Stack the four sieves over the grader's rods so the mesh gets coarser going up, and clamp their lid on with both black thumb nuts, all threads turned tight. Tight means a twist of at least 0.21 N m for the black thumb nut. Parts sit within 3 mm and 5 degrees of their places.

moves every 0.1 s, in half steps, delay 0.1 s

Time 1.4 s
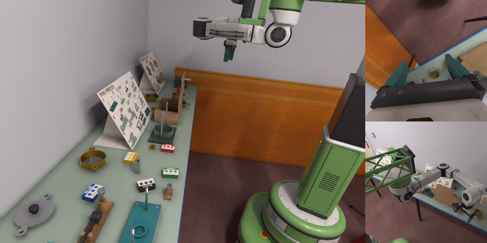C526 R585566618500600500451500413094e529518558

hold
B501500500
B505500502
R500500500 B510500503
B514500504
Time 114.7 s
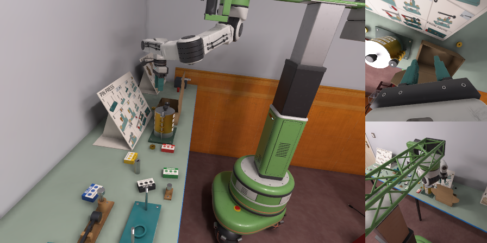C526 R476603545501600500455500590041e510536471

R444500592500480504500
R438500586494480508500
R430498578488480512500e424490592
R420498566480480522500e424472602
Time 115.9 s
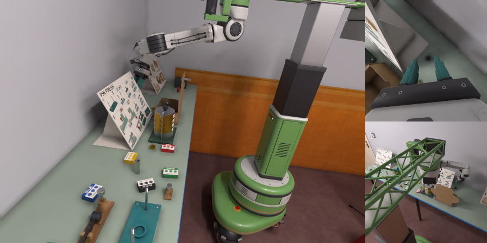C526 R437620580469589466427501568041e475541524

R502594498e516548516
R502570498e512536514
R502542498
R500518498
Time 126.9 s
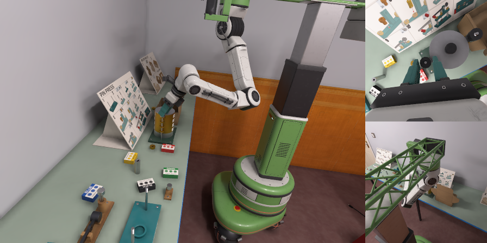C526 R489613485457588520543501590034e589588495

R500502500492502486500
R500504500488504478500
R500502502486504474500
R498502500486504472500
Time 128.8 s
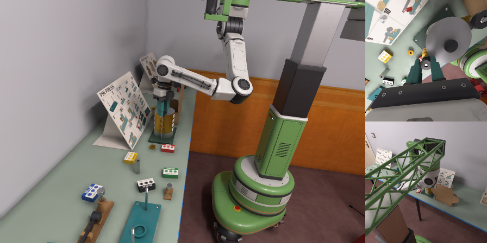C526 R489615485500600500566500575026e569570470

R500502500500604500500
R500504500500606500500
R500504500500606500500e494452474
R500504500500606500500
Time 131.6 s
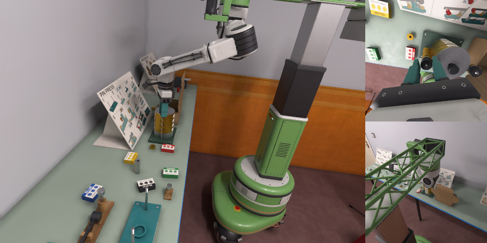C526 R489615485500600500477500597035e556521452

R500500500500502500500
hold
hold
hold
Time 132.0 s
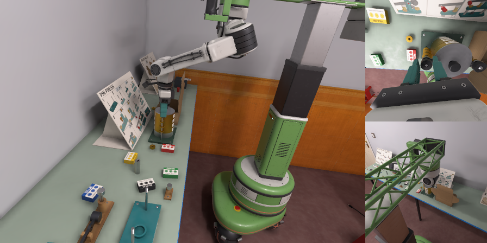C526 R489615485500600500484500599034e555520452

R500498500500470500500
R500498500500438500500
R500500502500414500500
R500500502500398500500e506518502
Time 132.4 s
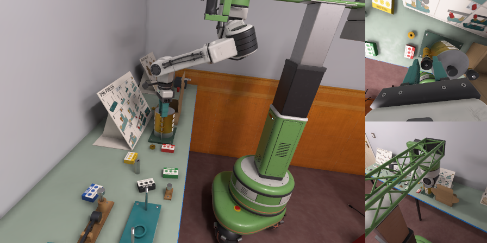C526 R489615485500600500455500589034e556521452

R500500500500392500500
R500498500500390500500
R500500500500390500500
R500500500500390498500
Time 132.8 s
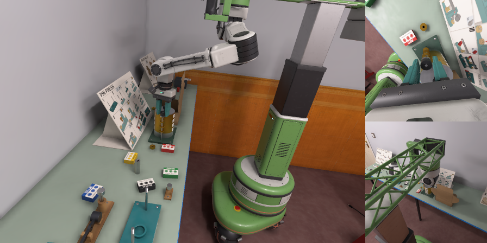C526 R489615485500600500404500529034e558526452

R500500500500390500500e510524504
R500500500498390500500
R500500500500390500500
R500500502500390500500
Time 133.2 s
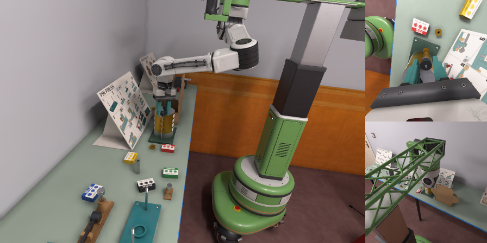C526 R489615485500600500413500450034e561532453

R500498500500390500500e510530508
R500500500500390498500
R500500500500390498500
R500500502500392500500
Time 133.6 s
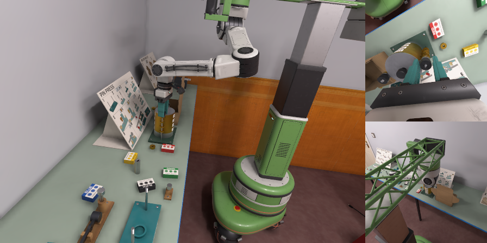C526 R489615485500600500478500402034e564539455

R502500500498392500500e512536512
R500500500500390500500
R500500502500390500500
R500498502500390500500e508538516
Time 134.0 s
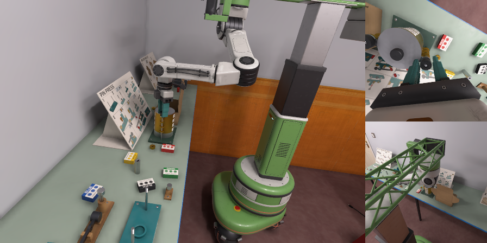C526 R489615485500600501556500417034e566548458

R500498500500390500500
R500500500500390500500
R500500500500390500500
R500500500498390498500e502544526
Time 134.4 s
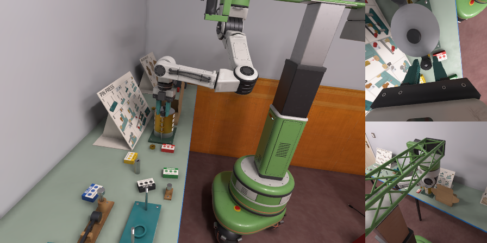C526 R489615485500600500599500485034e569557462

R500500500500390498500
R500500500500394500466e502540526
R500500500498406500500e502514508
R500500500498426500500
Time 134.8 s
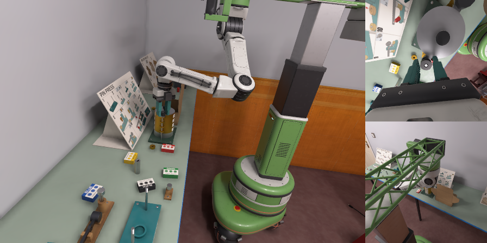C526 R489615485500600500580500560034e569567468

R500500500500458500500e500506504
hold
R500500500500498500500
hold
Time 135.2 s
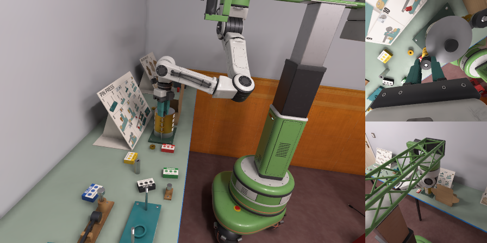C526 R489615485500600500561500579027e569568469

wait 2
R500500502500528500500
R500500502500560500500
R500500502500582500500e498460474
R500500500500596500500
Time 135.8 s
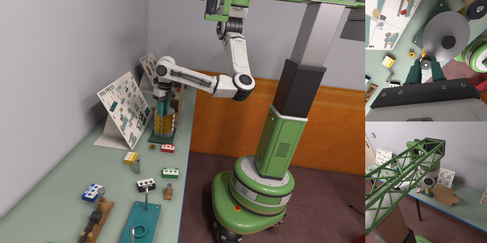C526 R489615485500600500576500565027e569566467

R500500500500602500500
R500500502500604500500e494454476
R500500502500604500500
R500500502502604500500
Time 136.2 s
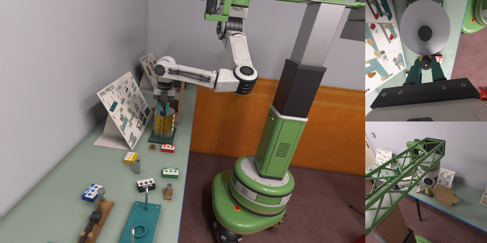C526 R489615485500600500600500496027e568556461

R500500502502604500500e490458480
R500500502500604500500
R502500500500604500500
R502500500500604500500
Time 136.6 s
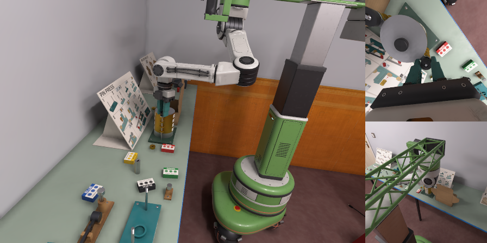C526 R489615485500600500569500427027e566547457

R502500500500604500500e488460488
R502500500500604500500
R502500500500604500500
R502498500500602500500
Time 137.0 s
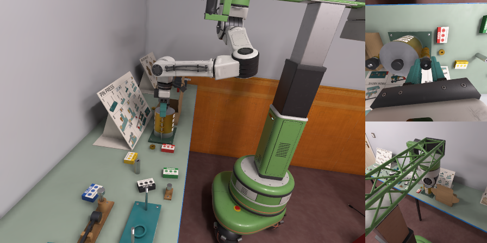C526 R489615485500600500498500400027e564539455

R502498500500604500500e486466492
R502498500500604500500
R502498500500604500500
R502498500500604500500
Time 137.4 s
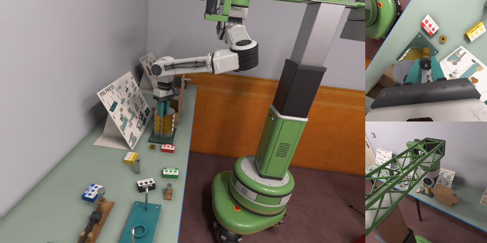C526 R489615485500600500428500430027e561532453

R502498498500604500500e484466496
R502498498500604500500
R500498498500604500500
R500498498500604500500
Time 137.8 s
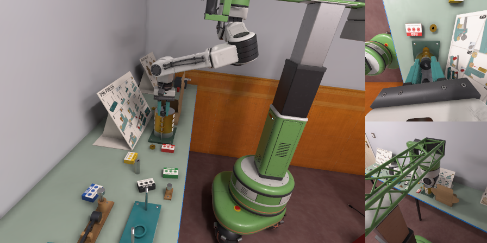C526 R489615485500600500400500501027e558526452

R500498498500604500500
R500498498498602500500e488476498
R500498498500602500500
R500498498500602500510
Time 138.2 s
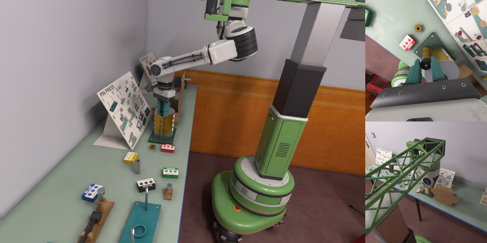C526 R489615485500600500429500570027e556522452

R500498498500590500507e488480500
R500498500500570500500
R500498500500540500500
hold
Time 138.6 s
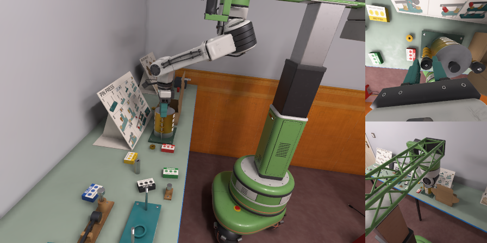C526 R489615485501600500486500599037e554518452

hold
hold
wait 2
R500500500500470500500
R500500500500438500500
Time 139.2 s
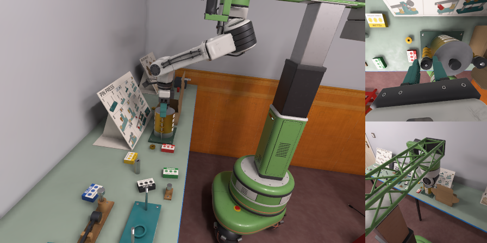C526 R489615485501600500492500600034e554518452

R500498500498414500500e506512500
R500498500498398500500
R500500500500390500500
R500500500500388500500e514520500
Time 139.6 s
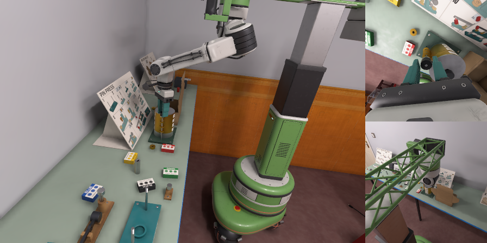C526 R489615485500600500437500578034e555521452

R500500502500388500500
R500500502500388500500
R502500500500388500500
R502500500498388500500e512520502
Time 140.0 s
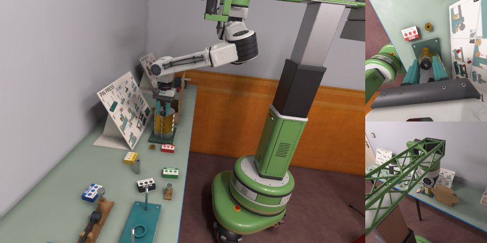C526 R489615485500600501400500506034e558526452

R500500500498390500500
R500500500500390498500
R500498500500388500500
R500498500500388500500e512528506
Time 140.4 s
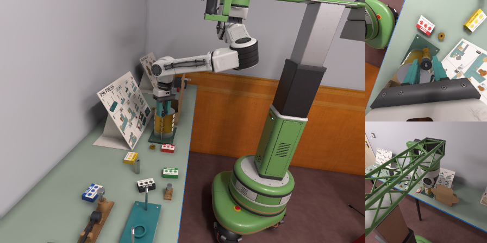C526 R489615485500600500428500430034e561532453

R500500500500388500500
R500500502500388500500
R500500502500390500500
R500500500500390500500e510536512
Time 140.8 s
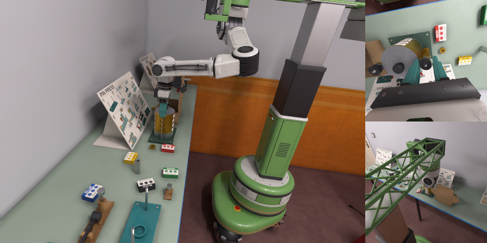C526 R489615485500600500504500400034e564539455

R500500500500388500500
R500498500500388500500
R500500500500388498500e508540516
R500500500500388498500
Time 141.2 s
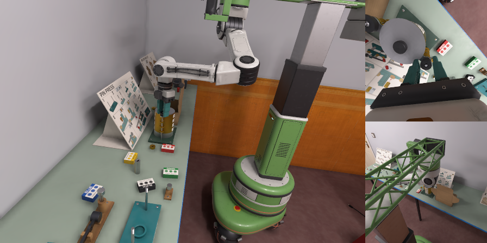C526 R489615485500600500577500436034e567548458

R500500500498390500500
R500500502498390500500e508544522
R500500502500388500500
R500500500500390500466e506544526
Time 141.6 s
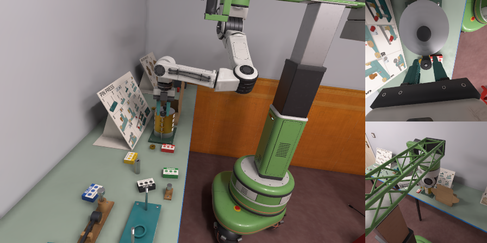C526 R489615485500600500599500513034e568558462

R500500500500406500500
R500500500500426500500
R500500500498456500500
R500498500498484500500
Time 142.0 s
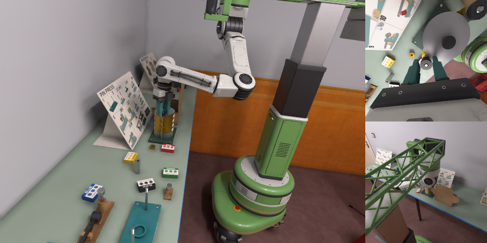C526 R489615485500600501567499574030e569567468

hold
hold
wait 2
R500498500500530500500e500482486
R500498500500564500500
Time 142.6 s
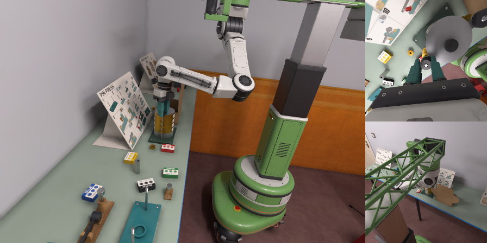C526 R489615485500600500562500579027e569568469

R500498500500588500500
R500498500500604500500e496452472
R500498500500610500500
R500498500500610500500e492450474
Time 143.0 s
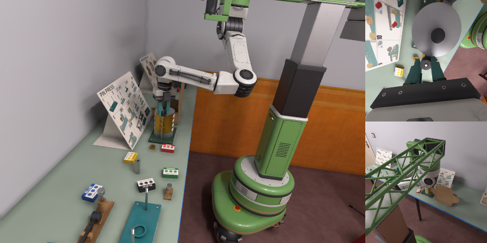C526 R489615485500600500596500529027e569559463

R500498500500612500500
R500498500500612500500e490452478
R500498500500612500500
R500498500500612500500
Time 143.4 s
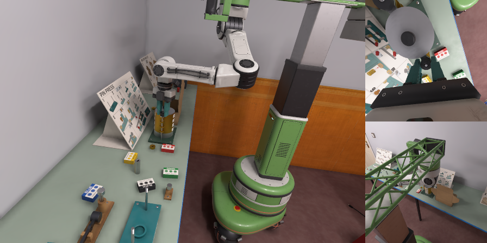C526 R489615485500600500586500449027e567549458

R500498500500612500500e488458484
R500498500500612500500
R502498500500610500500
R502498500500610500500e488460490
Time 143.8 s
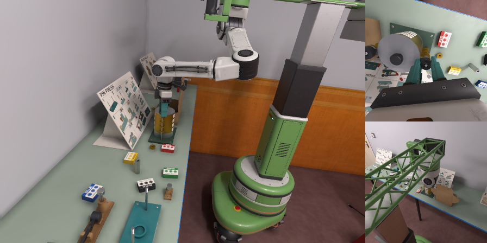C526 R489615485500600500520500402027e564541455

R502498500500612500500
R502498500500612500500
R502498500500612500500
R502498500500612500500e484464494
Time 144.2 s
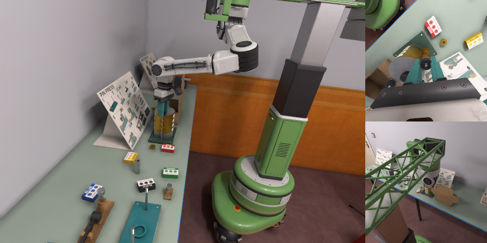C526 R489615485500600500441500419027e561533453

R500498500500612500500
R500498500500612500500
R500498500500612500500
R500498498500610500500
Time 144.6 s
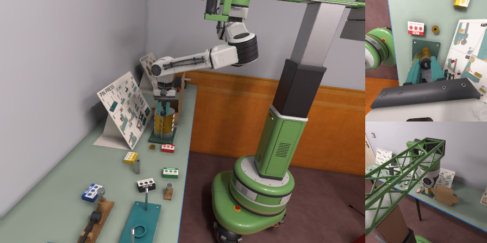C526 R489615485500600500401500490027e559527452

R500498498500610500500e484470498
R500496498500612500500
R500496500500612500500
R500496500500610500510
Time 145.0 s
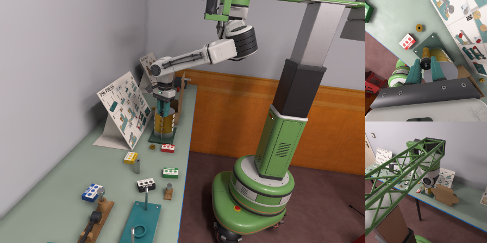C526 R489615485500600501425500566027e556521452

R500496500500596500508e488480500
R500496500500576500500e496492500
R500496500500544502500
hold
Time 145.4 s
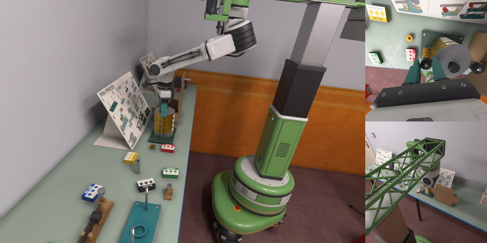C526 R489615485501600500486500599035e554518452

hold
hold
hold
hold
R500500500500472498500
